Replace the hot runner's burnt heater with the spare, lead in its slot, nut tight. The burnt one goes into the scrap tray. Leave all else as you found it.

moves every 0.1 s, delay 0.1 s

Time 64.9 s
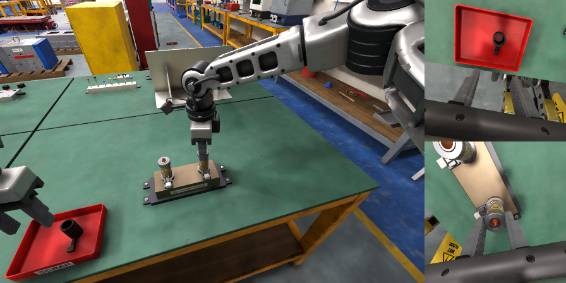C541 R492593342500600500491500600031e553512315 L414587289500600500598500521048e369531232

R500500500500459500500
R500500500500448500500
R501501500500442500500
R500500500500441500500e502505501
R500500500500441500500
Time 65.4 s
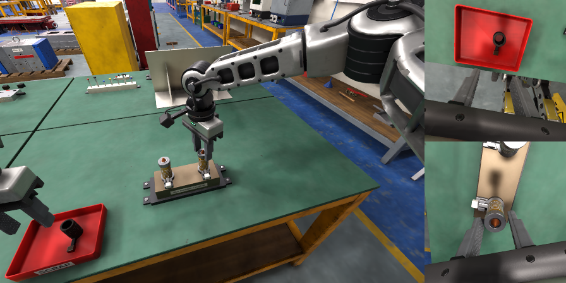C541 R492593342500600500414500552039e555516316 L414587289500600500598500521048e369531232

R500500500500441500500
R500500500500440500500
R500500500500440500500
R500500500500441500500
R500500500500441500500e500503501
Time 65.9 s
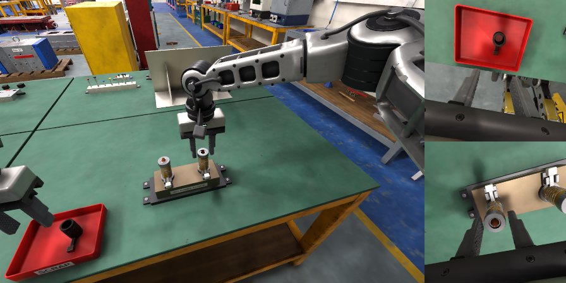C541 R492593343500600500410500455039e556520316 L414587289500600500598500521048e369530232

R500500500500441500500
R500500500500441500500
R500501500500440500500
R500500500500440500500
R500500500500441500500
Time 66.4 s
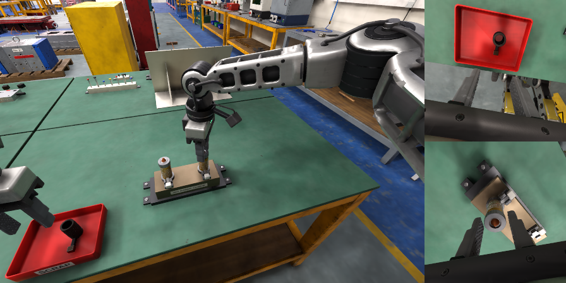C541 R492594343500600500511500401039e557523317 L414587289500600500598500521048e369531232

R500500500500441500500
R500500500499441500500e500502500
R500500500499441500500
R500500500500440500500
R500500500500440500500
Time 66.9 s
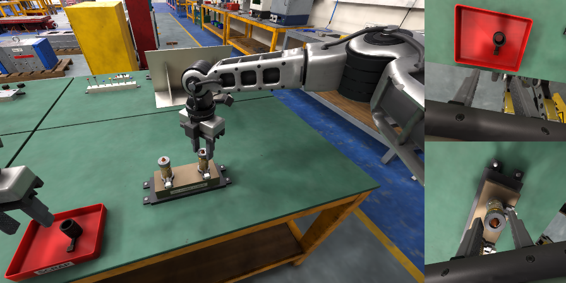C541 R492593343500600500590500455039e558525317 L414587289500600500598500521048e369530232

R500500500500441500500
R500500500500441500500e500500500
R500500500500441500500
R500500500500445500500
R500501500500465500500
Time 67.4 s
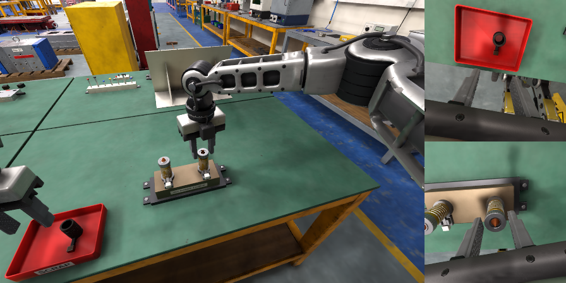C541 R492593343500600500580500560039e558527317 L414587289500600500598500521048e369531232

R500500500500487500500
hold
hold
R500500500500501500461
hold
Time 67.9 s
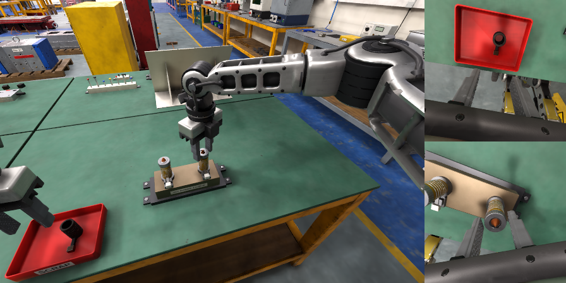C541 R492594342500600500566500575032e558527317 L414587289500600500598500521048e369530232

R500500500500500500500
hold
R500500500500504500500
R500500500500524500500
R500500500500545500500
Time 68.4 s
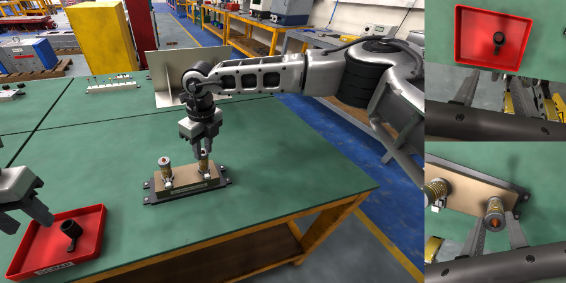C541 R492594342500600500577500564031e558527317 L414587289500600500598500521048e369531232

R499500500500554500500
R499500500500556500500e497495500
R500500500500557500500
R500500501500557500500
R500500501500557500500
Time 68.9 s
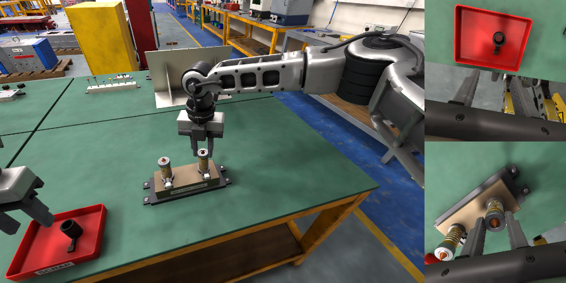C541 R492594343500600500590500457031e558525317 L414587289500600500598500521048e369531232

R500500501500557500500
R500500500500557500500e499493499
R500500500500557500500
R500500500500557500500
R500500500500557500500
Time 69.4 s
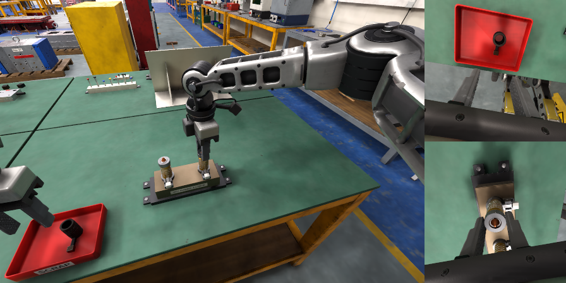C541 R492594343500600500516500401031e557523317 L414587289500600500598500521048e369530232

R500500500500557499500
R500500500500557499500
R500500500500557500500
R500500500500557500500e497492499
R500500500500557500500
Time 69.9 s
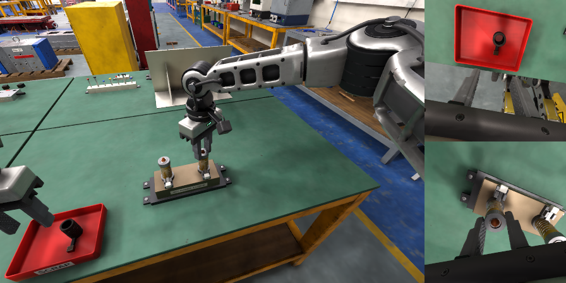C541 R492594343500600500422500438031e556520316 L414587289500600500598500521048e369530232

R500500500500557500500
R500500500500557500500
R500500500500557500500
R500500500500557499500
R500500500500558499500
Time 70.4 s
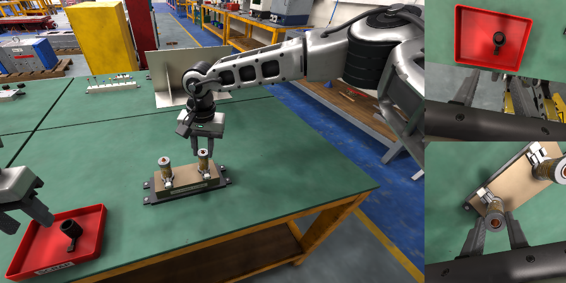C541 R492594343500600500412500548031e555517316 L414587289500600500598500521048e369531232

R500500500500557500500e495490498
R500500500500557500500
R500500500500557499500
R500500500500553500500
R500500500500533500500
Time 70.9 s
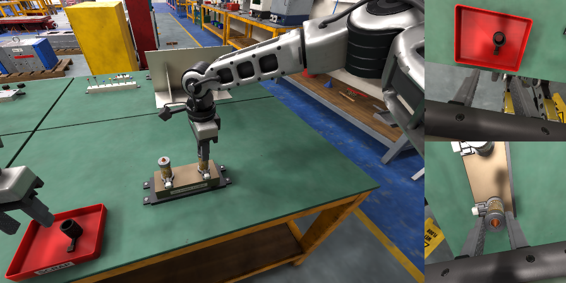C541 R492594343500600500487500599031e553513315 L414587289500600500598500521048e369531232

R500500500500512500500
hold
hold
R500500500500488500510
R500500500500475500508
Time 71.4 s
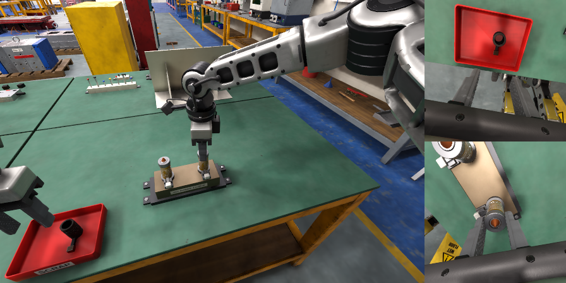C541 R492594343500600500486500599041e553513315 L414587289500600500598500521048e369530232

R500500500500460500500
R499500500500447500500
R500500500500442500500
R500500500500441500500
R500500500500441500500
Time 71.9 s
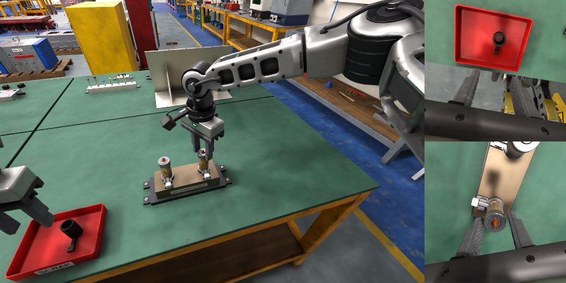C541 R492594342500600500409500542039e555517316 L414587289500600500598500521048e369531232

R500500501500440500500e501504501
R500500500500440500500
R500500500500441500500
R500500500500441500500
R500500500500441500500
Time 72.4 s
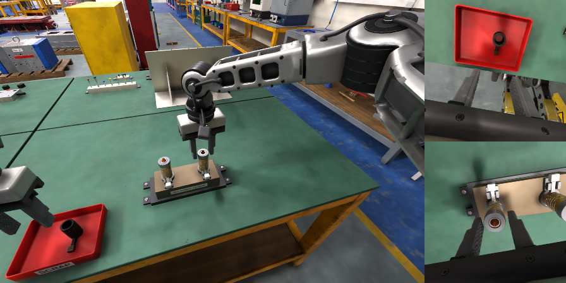C541 R492594343500600500416500446039e556520316 L414587289500600500598500521048e369531232

R500500500500441500500
R500500500500441500500
R500501500500440500500e502503500
R500500500500440500500
R500499500500441500500
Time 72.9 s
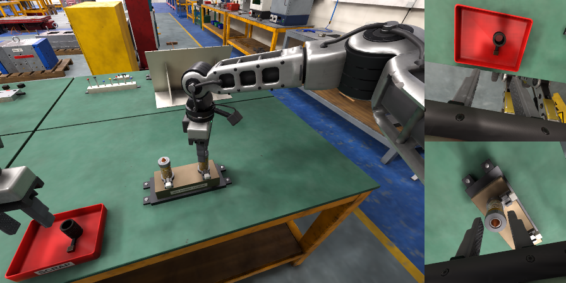C541 R492594343500600500511500401039e557523317 L414587289500600500598500521048e369531232

R500500500500441500500
R500501500500441500500
R500500500499441500500
R500500500499441500500e500501500
R500500500500440500500
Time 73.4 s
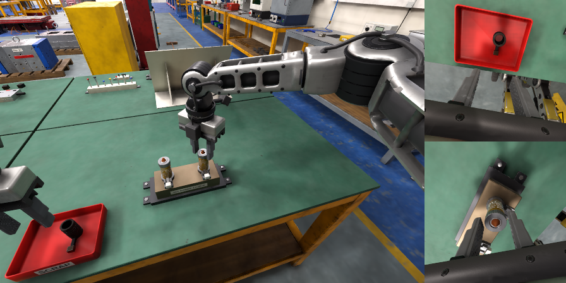C541 R492594343500600500597500476039e558525317 L414587289500600500598500521048e369530232

R500500500500440500500
R500500500500441500500
R500500500500441500500
R500500500500445500500
R500500500500465500500
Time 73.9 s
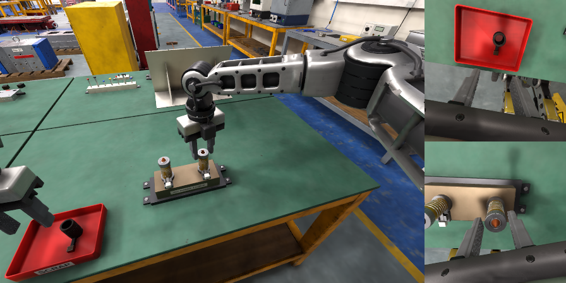C541 R492594343500600500574500567039e558527317 L414587289500600500598500521048e369530232

hold
R500500500500498500500
hold
hold
R500500500500501500461
hold
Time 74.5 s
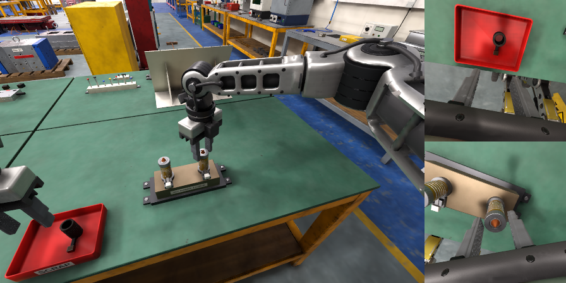C541 R492594343500600500566500575030e558528317 L414587289500600500598500521048e369530232

R500500500500500500500
hold
R500500500500504500500
R500500500500524500500e498495500
R500500500500545500500
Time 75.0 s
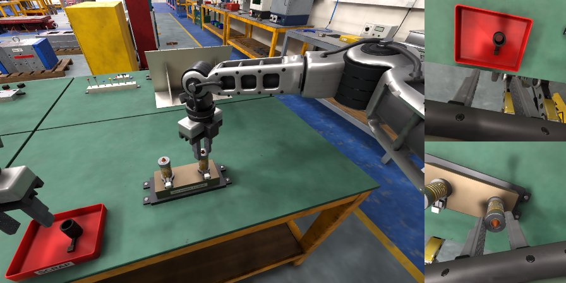C541 R492594343500600500577500564030e558527317 L414587289500600500598500521048e369531232

R500500500500554500500
R500500500500556500500
R500500500500557500500
R500500500500557500500
R500500500500557500500e497494500
